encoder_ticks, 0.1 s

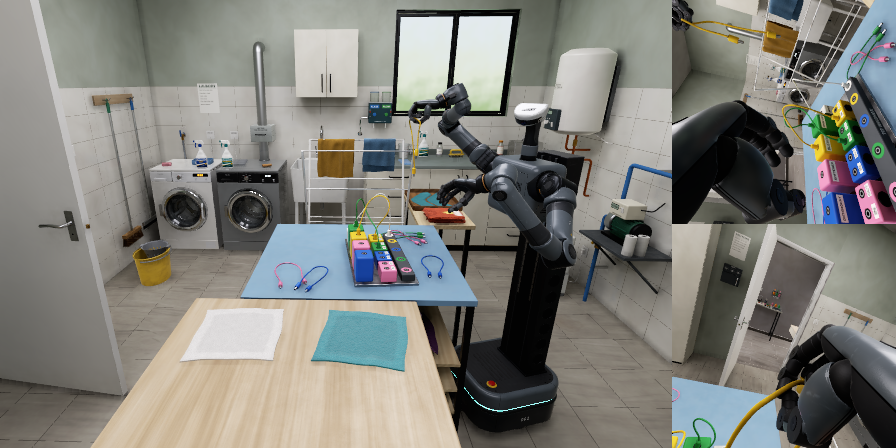R joints 124 88 -71 125 77 -98 97, 503 -196 570, 49 5 -87, 74 -54 39, 0, tips 15 42 106, 24 46 107, 6 45 64, -14 42 56. L joints 27 44 15 107 -92 84 110, 535 204 319, 63 -20 -75, -1 97 -26, 36, tips 17 -20 123, 26 -73 125, 6 -73 124, -15 -73 121. Torso joints 704. Base. Camera 1262 1410 736, -23 -91 -34, -97 25 0
3458,3045,1244,3472,2921,930,3150,0,15,42,106,24,46,107,6,45,64,-14,42,56,2352,2544,2216,3270,1004,3002,3298,36,17,-20,123,26,-73,125,6,-73,124,-15,-73,121,704,0,0,2048

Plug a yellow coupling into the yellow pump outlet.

3458,3045,1244,3472,2921,930,3150,0,19,53,99,23,35,98,6,45,64,-13,42,57,2352,2544,2216,3269,1004,3002,3298,36,16,-21,123,26,-73,125,6,-73,124,-15,-73,121,704,-2,0,2039
